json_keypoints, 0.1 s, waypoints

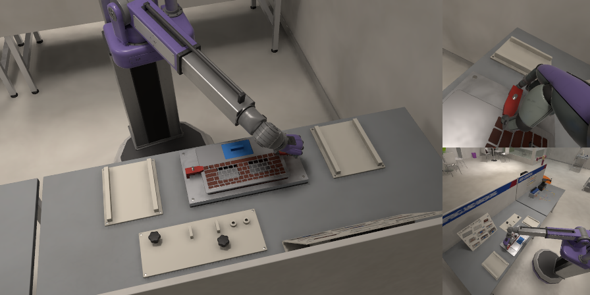R 704 363 61, -28 3 -96, 16 99 -1, 34, tips 15 10 122, 15 85 123, 7 33 70, -8 29 64, -17 31 57. Base. Camera 1583 -179 1283, -62 20 -76, 36 93 -4
{"arm": {"points": [737.6, 358.9, 176.3, 699.5, 336.1, 61.5, 708.3, 389.4, 60.8], "thumb": [15.1, 9.7, 122.2], "index": [15.1, 84.9, 122.7], "middle": [6.5, 32.6, 70.2], "ring": [-7.6, 28.8, 64.4], "little": [-16.8, 31.0, 56.7]}, "base": [0.0, 0.0, 0.000]}

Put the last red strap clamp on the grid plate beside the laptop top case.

{"arm": {"points": [737.3, 357.7, 176.6, 699.8, 337.3, 61.5, 708.2, 388.2, 61.3], "thumb": [14.7, 9.4, 122.1], "index": [14.9, 84.9, 122.9], "middle": [6.5, 32.6, 70.1], "ring": [-8.6, 28.4, 62.3], "little": [-16.5, 31.0, 56.5]}, "base": [0.3, -0.1, 0.000]}
